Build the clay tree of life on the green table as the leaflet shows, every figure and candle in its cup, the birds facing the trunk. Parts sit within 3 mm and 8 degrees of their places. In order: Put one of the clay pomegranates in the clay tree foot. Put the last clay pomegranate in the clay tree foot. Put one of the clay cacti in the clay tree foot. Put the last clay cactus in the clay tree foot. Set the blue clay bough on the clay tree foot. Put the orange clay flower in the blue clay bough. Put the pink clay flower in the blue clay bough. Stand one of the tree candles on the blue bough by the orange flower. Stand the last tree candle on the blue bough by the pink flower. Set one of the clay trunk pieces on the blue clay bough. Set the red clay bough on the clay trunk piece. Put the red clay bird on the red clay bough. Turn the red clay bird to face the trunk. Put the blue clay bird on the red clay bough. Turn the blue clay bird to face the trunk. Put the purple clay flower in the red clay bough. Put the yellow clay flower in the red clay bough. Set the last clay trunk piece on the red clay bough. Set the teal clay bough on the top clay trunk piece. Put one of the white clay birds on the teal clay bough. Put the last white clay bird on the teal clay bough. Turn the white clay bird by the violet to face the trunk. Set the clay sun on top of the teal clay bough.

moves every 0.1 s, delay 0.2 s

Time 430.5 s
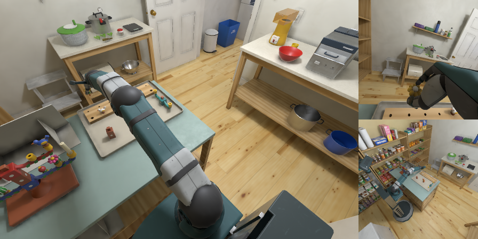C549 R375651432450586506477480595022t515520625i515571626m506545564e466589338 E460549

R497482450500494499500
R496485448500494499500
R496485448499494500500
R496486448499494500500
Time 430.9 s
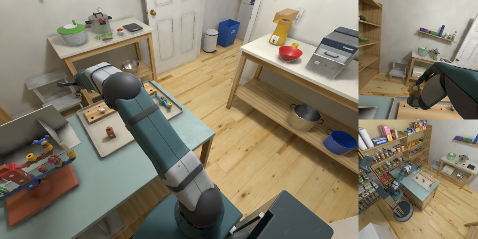C549 R374642415450586503471480594022t515520625i515571626m506545564e470571327 E460549

R496486448499493499500
R496486448499493499500
R496486447499493500500
R495486447500493500500
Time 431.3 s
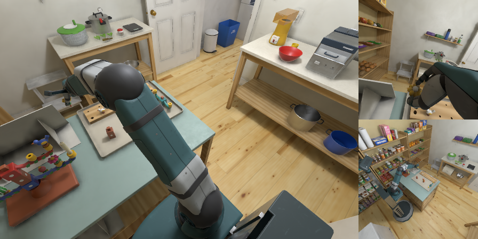C549 R373635391450587498462480591022t515520625i515571626m506545564e474559316 E460549

R495486447500492500500
R495486447499492499500
R496486447499492499500
R496486447500492500500
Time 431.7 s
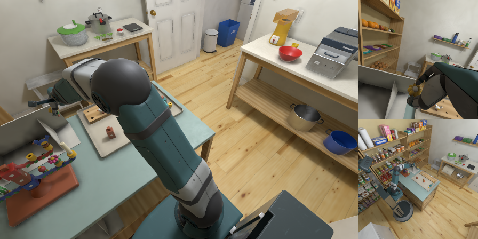C549 R372630372450586494455480587022t515520625i515571626m506545564e479551305 E460549

R496486447500492500500
R495487447499491500500
R495490448499491500500
R496495453500492500500
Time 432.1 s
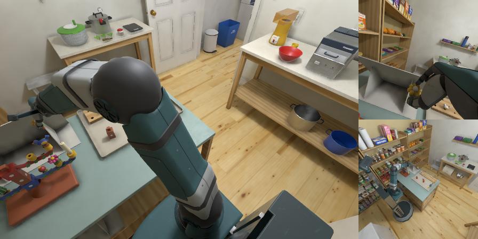C549 R371623347452587487444480580022t515520625i515571626m506545564e485546296 E460549

R497501461500493500500
R498508475
R498513488499498499500
R499513496
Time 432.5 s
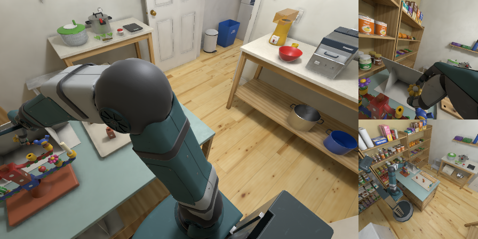C549 R370621328453587482435480573022t515520625i515571626m506545564e489544291 E460549

R499509499
R500505499
R500503500
R500502500
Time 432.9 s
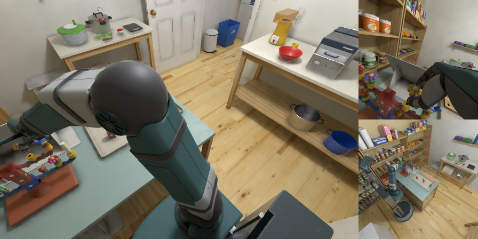C549 R370626325455587481433481572022t515520625i515571626m506545564e487544291 E460549

R500502500
hold
hold
hold
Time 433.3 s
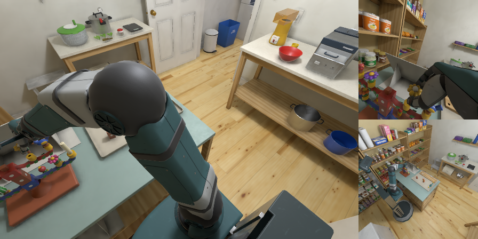C549 R369627325454587480433481572022t515520625i515571626m506545564e487545291 E460549

R498502496500499500500
R497504493
R497506495499499499500
R498506498
R498505501500500500500
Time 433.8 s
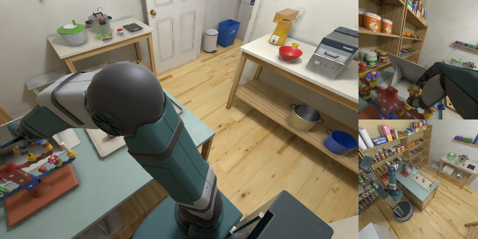C549 R369628324455587480433481572022t515520625i515571626m506545564e486545291 E460549

R498505503
R498505502
R499505500
R501504500
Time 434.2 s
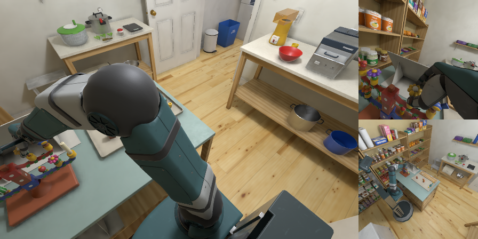C549 R368630324455587480432482572022t515520625i515571626m506545564e484546291 E460549

R501503500
hold
hold
hold
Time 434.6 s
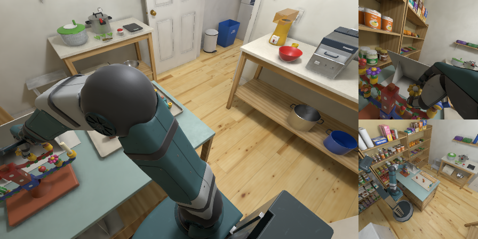C549 R368632324455587480433482572022t515520625i515571626m506545564e483546292 E460549

R500503500
R500506500
R500506500
R501503500
R501501500
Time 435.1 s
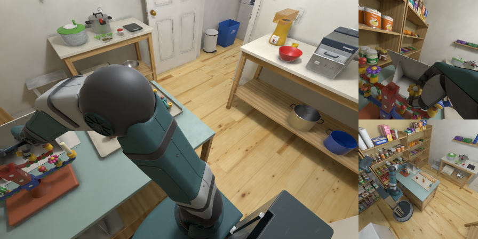C549 R368633324455587480433482572022t515520625i515571626m506545564e482546292 E460549

hold
hold
R500500500t500504499i501496499
Rt500499500i500499500
Rt500498500i500502500
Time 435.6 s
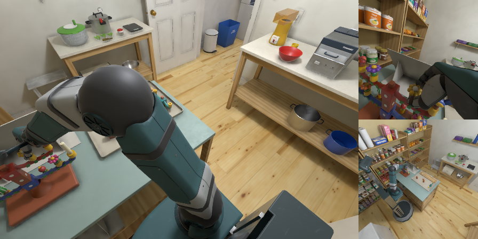C549 R368635324455587480433482572022t515520625i515571626m506545564e482547292 E460549

Rt500496500i500505500
Rt500491500i500511500m500499503
Rm500499506
Rt500495500i500506500m500499507
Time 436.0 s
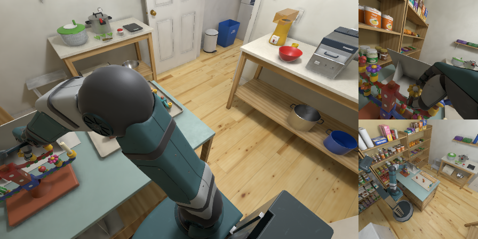C549 R368635324455587480433482572026t515518625i515573626m506545564e482547292 E460549

Rt500499500m500500506
R500495500t500501500m500500504
R500486500m500500503
R501475500
